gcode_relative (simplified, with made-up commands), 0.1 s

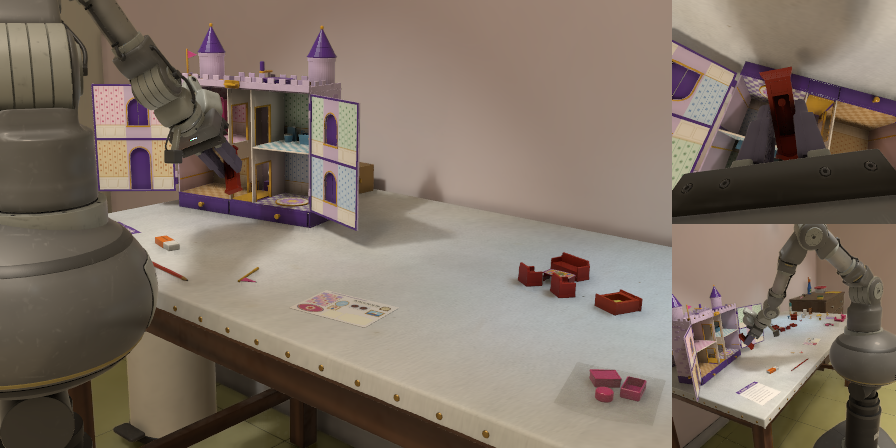R 391 401 872, 63 26 -73, -69 62 -38, 25. Camera -19 -1086 1165, 38 89 -26, 92 -39 1

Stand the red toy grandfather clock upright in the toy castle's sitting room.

G91 G1 X-7.8 Y21.0 Z-5.9 A3.8 B-1.1 C-1.1 S21.1
